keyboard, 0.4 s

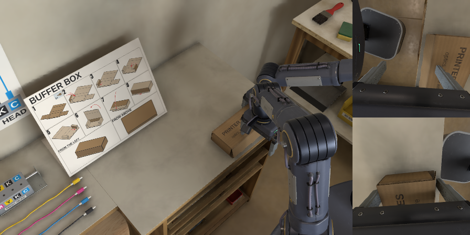R 311 1079 812, 0 100 -1, 66 -1 -75, 110. L 286 1024 676, 6 100 -6, -66 8 75, 110. Base. Camera 1096, 1 80 60, 100 -2 0

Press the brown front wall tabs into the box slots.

R> a1 r6 w1 k2 l2 x4
